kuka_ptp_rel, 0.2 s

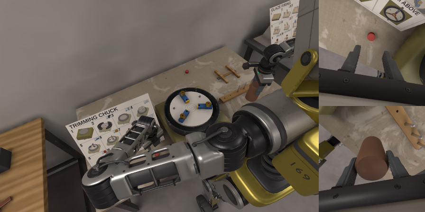R joints 91 66 -113 134 -105 74 9, 301 -234 208, 0 0 -100, 87 -49 0, 58. L joints 73 82 -109 119 -112 61 59, 300 355 128, 0 0 -100, 26 -96 0, 46. Torso joints 473. Base. Camera -45 386 895, 57 -16 -80, -42 -90 -12

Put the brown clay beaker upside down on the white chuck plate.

R: PTP_REL {A1 1.65, A2 -9.17, A3 2.38, A4 -1.73, A5 3.80, A6 1.31, A7 7.02}
R: GRIP(52.9)
L: PTP_REL {A1 -1.74, A2 -5.47, A3 -6.66, A4 -6.26, A5 -3.69, A6 -8.14, A7 3.10}
SET_torso({t1 0.8})
